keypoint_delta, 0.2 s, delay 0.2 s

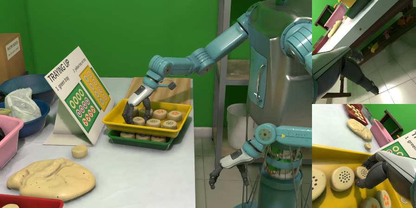R -73 606 1268, -1 100 0, -88 0 -48, 40, tips 15 18 124, 22 73 126, 4 73 125. L 243 753 1079, 0 100 0, 100 0 4, 96, tips 15 12 123, 21 -106 124, 4 -106 125. Base. Camera 1449, 0 39 92, 100 1 0

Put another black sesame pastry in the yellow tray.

R500500500506499503494499497t500496500i500504500m500504500 B500500500
